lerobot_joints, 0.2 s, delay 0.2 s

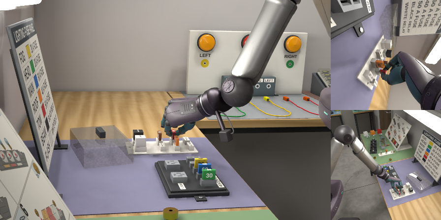R joints -39 46 -5 108 78 -47 -88, 555 136 888, 28 -69 -66, 94 32 5, 0, tips 15 36 124, 16 54 126, 6 43 71, -10 40 63, -21 39 56. Torso joints 689. Camera 406 1306 1231, 14 -96 -23, -99 -15 3
{"j1.pos": -38.7, "j2.pos": 46.3, "j3.pos": -4.7, "j4.pos": 108.1, "j5.pos": 77.8, "j6.pos": -47.3, "j7.pos": -87.5, "grip.pos": 0, "thumb_x.pos": 14.7, "thumb_y.pos": 35.8, "thumb_z.pos": 124.1, "index_x.pos": 16.2, "index_y.pos": 53.9, "index_z.pos": 125.7, "middle_x.pos": 6.2, "middle_y.pos": 43.3, "middle_z.pos": 70.8, "ring_x.pos": -9.9, "ring_y.pos": 40.5, "ring_z.pos": 62.6, "little_x.pos": -20.9, "little_y.pos": 39.1, "little_z.pos": 56.3, "t1.pos": 689.1}

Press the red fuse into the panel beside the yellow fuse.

{"j1.pos": -37.6, "j2.pos": 37.5, "j3.pos": -5.2, "j4.pos": 115.3, "j5.pos": 64.1, "j6.pos": -41.8, "j7.pos": -85.8, "grip.pos": 0, "thumb_x.pos": 15.6, "thumb_y.pos": 43.3, "thumb_z.pos": 122.2, "index_x.pos": 17.1, "index_y.pos": 46.8, "index_z.pos": 123.4, "middle_x.pos": 6.3, "middle_y.pos": 43.3, "middle_z.pos": 66.7, "ring_x.pos": -9.8, "ring_y.pos": 40.5, "ring_z.pos": 58.6, "little_x.pos": -21.0, "little_y.pos": 40.2, "little_z.pos": 53.8, "t1.pos": 689.1}
